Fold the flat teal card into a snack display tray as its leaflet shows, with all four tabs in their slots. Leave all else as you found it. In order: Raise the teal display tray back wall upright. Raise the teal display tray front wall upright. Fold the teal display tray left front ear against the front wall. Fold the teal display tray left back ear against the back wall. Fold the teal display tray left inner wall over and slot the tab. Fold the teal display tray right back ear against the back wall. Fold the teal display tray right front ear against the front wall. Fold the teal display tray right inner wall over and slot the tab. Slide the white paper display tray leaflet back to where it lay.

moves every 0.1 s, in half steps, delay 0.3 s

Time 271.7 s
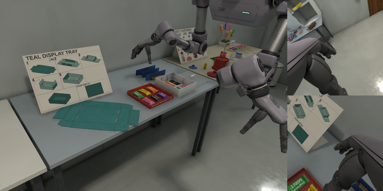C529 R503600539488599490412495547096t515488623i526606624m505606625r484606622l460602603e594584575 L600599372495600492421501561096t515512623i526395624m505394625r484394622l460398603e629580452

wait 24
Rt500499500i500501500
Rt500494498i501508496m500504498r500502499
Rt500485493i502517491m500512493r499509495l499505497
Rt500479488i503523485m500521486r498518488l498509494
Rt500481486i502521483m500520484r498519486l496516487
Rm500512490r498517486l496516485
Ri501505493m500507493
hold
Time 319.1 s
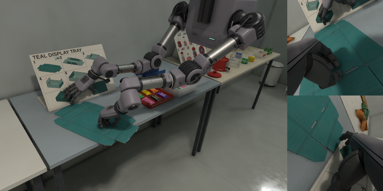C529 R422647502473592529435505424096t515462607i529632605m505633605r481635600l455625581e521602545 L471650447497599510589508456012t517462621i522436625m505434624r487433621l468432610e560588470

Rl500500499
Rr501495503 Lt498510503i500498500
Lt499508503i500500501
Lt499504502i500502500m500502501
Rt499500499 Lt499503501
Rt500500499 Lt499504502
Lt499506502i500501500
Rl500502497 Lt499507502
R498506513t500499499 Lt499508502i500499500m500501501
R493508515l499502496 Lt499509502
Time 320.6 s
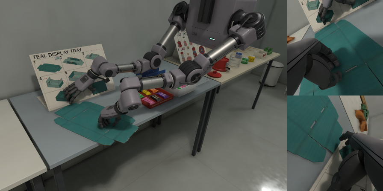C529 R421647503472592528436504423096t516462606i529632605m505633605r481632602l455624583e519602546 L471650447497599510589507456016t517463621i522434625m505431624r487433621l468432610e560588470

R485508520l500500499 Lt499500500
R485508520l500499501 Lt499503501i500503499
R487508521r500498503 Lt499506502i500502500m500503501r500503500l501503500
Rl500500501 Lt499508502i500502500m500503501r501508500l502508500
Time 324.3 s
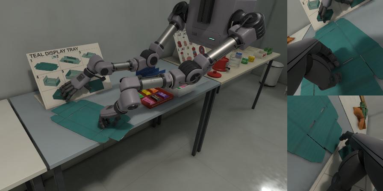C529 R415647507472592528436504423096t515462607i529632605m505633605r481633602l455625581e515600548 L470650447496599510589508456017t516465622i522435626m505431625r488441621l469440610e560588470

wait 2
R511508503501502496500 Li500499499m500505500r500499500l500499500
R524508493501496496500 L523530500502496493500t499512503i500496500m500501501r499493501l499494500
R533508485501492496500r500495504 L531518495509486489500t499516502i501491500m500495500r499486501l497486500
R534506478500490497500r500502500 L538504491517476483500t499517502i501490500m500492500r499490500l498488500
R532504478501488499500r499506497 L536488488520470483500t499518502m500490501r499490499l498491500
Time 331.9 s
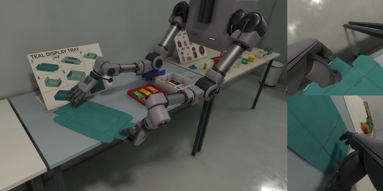C529 R426648499468592524450505414096t515462606i529632605m505633605r481633602l455625582e522604546 L485653431418528550483405525005t515464624i521442625m505446626r489446622l470443609e582607469

Lt500500499i500505500m500501499
Lt501493498i500502499m500504498r500502500l500502500
Lt503478492i499508496m500507497r500504500l501504500
Lt505466483i499514492m500510495
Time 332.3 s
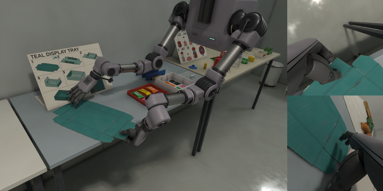C529 R426648499468592524450505414096t515462606i529632605m505633605r481633602l455625582e522604546 L485653431418528550483405525000t515462625i521446626m505448626r489449622l471448609e582607469

L501500496t505463479i499518491m500512493r501507497
L505500485t505464480r501508496l500504499
L508500476
L508500473l500503499
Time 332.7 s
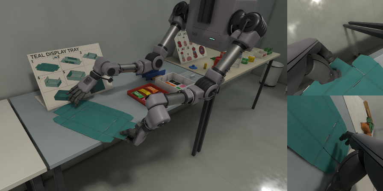C529 R426648499468592524450505414096t515462606i529632605m505633605r481633602l455625582e522604546 L485652431418527550483405525000t515459624i521447625m505449626r489450623l471450610e582607469

L508502473501502499500l500502499
L509500475
L510500476
L515502478
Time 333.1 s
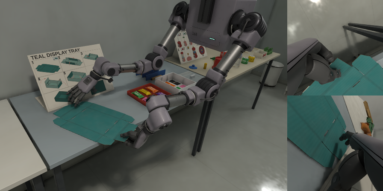C529 R426648499468592524450505414096t515462606i529632605m505633605r481633602l455625582e522604546 L487652426418527551484405525000t515459624i521447624m505449626r489451622l472451609e582606465

Rt499500500 L515500478
L515500478500502500500
L510500476
L500500475l499501500
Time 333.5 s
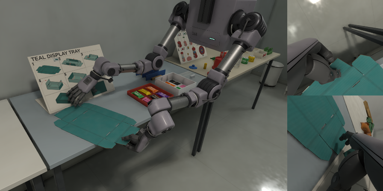C529 R426648499469592524450505414096t516462606i529632605m505633605r481633602l455625582e522604546 L489652421419527551484405525000t515459624i521447624m505449626r489451622l472452609e583605461

L493500473l499501500
Rt498500500 L489500474l499502499
L491500476l499502499
L491500476500498497500m500511494l499502499
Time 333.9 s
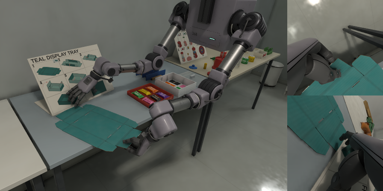C529 R426648499469592524449505414096t516462606i529632605m505633605r481633602l455625582e522604545 L489653416419527552485404525000t515459624i521447624m505449626r489451622l472451609e582602456

L492500477500496497500t506464480l499501500
Rr500499500 L489500477501494499500i499516492l498501500
L491500476501492499500l498501500
L492498474499492499500l499502499
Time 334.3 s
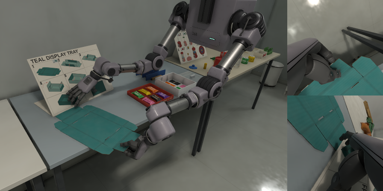C529 R426647498468592524450505414096t516462607i529632605m505633605r481634601l455625582e523604545 L487653411419527552484405525000t514459624i521447624m505449625r489451622l472451609e578597452

Rt497500499 L495500474499492499500l498502499
Rr500499501 L495500474500492500500l498502499
L496500476501492499500l498501500
Rt496499499 Ll498501500
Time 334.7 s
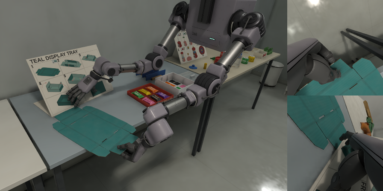C529 R426647498469592524449506414096t517462607i529632605m505633605r481634601l455625582e523604545 L484653407417527549483405525000t514459624i521447624m505449625r489451622l472451609e575592449

L504498487499496499500t507463480i499515493r501508496l498501500
Rt495499498 Ll498502499
Ll498502499
Rr500498502 Ll498501500
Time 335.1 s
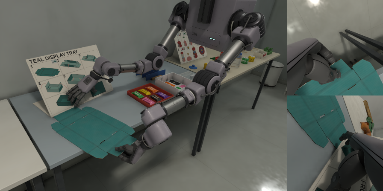C529 R426647498469592525449506414096t517463607i529632605m505633605r481634601l455625582e523603545 L483652405416527547483404524000t514460624i521448624m505449625r489451622l471450609e573589448

Rt495499498 Lm500510495l498500500
Ll498501500
Rt495498498r500497502 Ll498501500
Lt508463480l498501500
Rt495498498 Ll498502499
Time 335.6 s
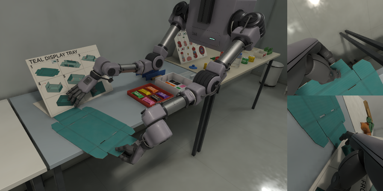C529 R426647498468592524449505414096t515462606i529632605m505633605r481634601l455625582e523603545 L483653405416527547483404524000t514460624i521448624m505449626r489451622l471450609e573590448

Ll498502499
Ll497501500
L504500490t508463479l497500500
R496504507499496499500r500497502 L506500486l497500500
L507498482l497501500
R496506510500496500500 L509500480
R494506511500496500500 L512500478
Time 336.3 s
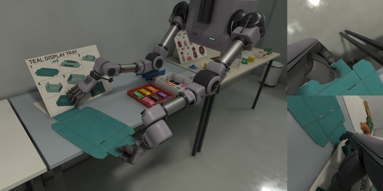C529 R426647498469592524450505414096t516462606i529632605m505633605r481633602l455625582e522603545 L483653405416527547483404524000t514460624i521448624m505450626r489451622l471449609e573589447

R493506513500494500500t494499498 L512498475
Rt493499498 L513498473t506463480i499516492m500511494r500506497
R493508515 L516498471
R491508517500494500500t490499498 L516498471
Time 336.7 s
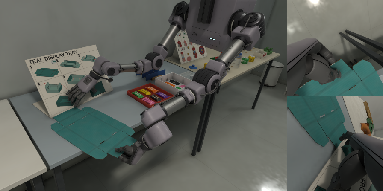C529 R426647498469592524451506413096t518462606i529632605m505633605r481633602l455625582e522603545 L483653404416526547483404523000t514460624i521448624m505450626r489451622l471449609e572586446

hold
Rt489499498
Rt489499498
hold
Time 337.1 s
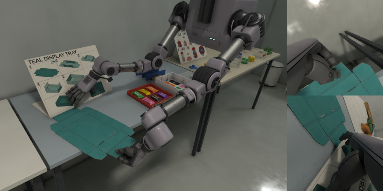C529 R425647498469592524451506413096t518462607i529632605m505633605r481633602l455625582e521603545 L484653401416527547483404523000t512460624i521448624m505449626r489451622l471449609e571583444

R496508513t489499498
hold
Rt489499498
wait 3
Rt489499498
Rr500498502
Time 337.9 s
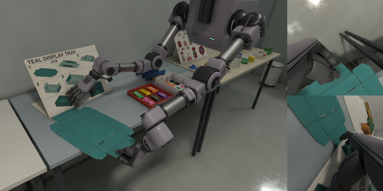C529 R425647498469592524451506413096t515462606i529632605m505633605r481633602l455625582e522603545 L484653402416527547483404523000t512460624i521448624m505449626r489450622l471449609e571583444

L512500486
L516500496499496499500t509463479
Rt490499498 L524500508499492499500
L539502523499488499500
Rt493499498 L549500533499486499500
Rt496498498 L556500541500482500500
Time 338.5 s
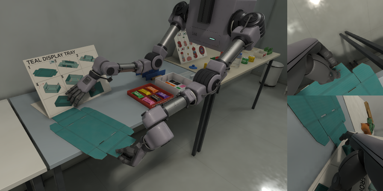C529 R425647498468592524451506413096t512463607i529632605m505633605r481634601l455625582e522603545 L485653403415527544482404523000t513460624i521448624m505449626r489450622l471449609e576592448

Rt500498498r501495504 L556500543500482500500
R496504507499502499500t504498499 L554502548500482500500
Rt507499500r501493505 L550500546500482500500
Rt507499500 L543500539500484500500
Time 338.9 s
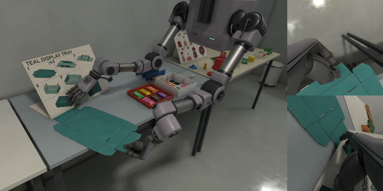C529 R425647499467592523455505411096t507463606i529632605m505633605r481636600l455625581e522604546 L494652412410528534479405521000t513460624i521448624m505449626r489450622l471449609e590609461

L533502529501488499500
Rr501492506 L516502502501498499500
L495500472500508500500
L480500450499512499500
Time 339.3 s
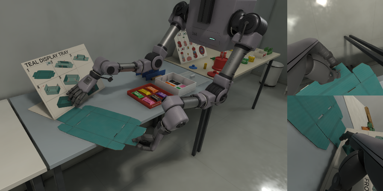C529 R426647499466592521456505410096t514462607i529632605m505633605r481635600l455625582e522604547 L501652421407527524477405519000t513460624i521448624m505449626r489450622l471449609e598616474

Rr501491507 L471500444499516499500
L470500446501516499500
R497504508r501490507 L468500447501516499500
L471500450499514499500
